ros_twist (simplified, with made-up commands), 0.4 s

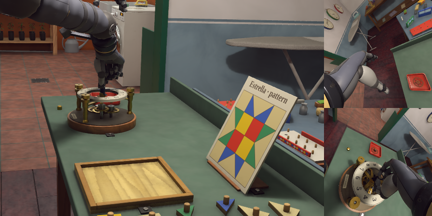R 465 -309 905, 0 0 -100, 63 78 0, 4, tips 17 33 104, 18 61 108, 7 43 68, -10 40 60, -21 39 54. L 631 -24 1109, 0 0 -100, -100 0 0, 96, tips 15 12 123, 21 -106 124, 4 -106 125, -13 -107 122, -28 -104 102. Base. Camera -137 -1465 1230, 55 79 -28, 83 -56 5

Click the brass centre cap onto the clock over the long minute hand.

right_twist: {linear: {x: -0.024, y: 0.076, z: 0.062}, angular: {x: 0.00, y: 0.00, z: 0.05}}
right_gripper: {position: 0.014}
right_thumb: {thumb_x: 0.000, thumb_y: -0.013, thumb_z: 0.004}
right_index: {index_x: 0.000, index_y: 0.012, index_z: 0.000}
right_middle: {middle_x: 0.000, middle_y: 0.000, middle_z: 0.014}
right_ring: {ring_x: 0.000, ring_y: 0.000, ring_z: 0.012}
right_little: {little_x: 0.000, little_y: 0.000, little_z: 0.011}
left_twist: {linear: {x: 0.000, y: 0.000, z: 0.000}, angular: {x: 0.00, y: 0.00, z: 0.00}}
left_gripper: {position: 0.096}
left_thumb: {thumb_x: 0.000, thumb_y: 0.000, thumb_z: 0.000}
left_index: {index_x: 0.000, index_y: 0.000, index_z: 0.000}
left_middle: {middle_x: 0.000, middle_y: 0.000, middle_z: 0.000}
left_ring: {ring_x: 0.000, ring_y: 0.000, ring_z: 0.000}
left_little: {little_x: 0.000, little_y: 0.000, little_z: 0.000}
cmd_vel: {linear: {x: 0.000, y: 0.000}, angular: {z: 0.000}}
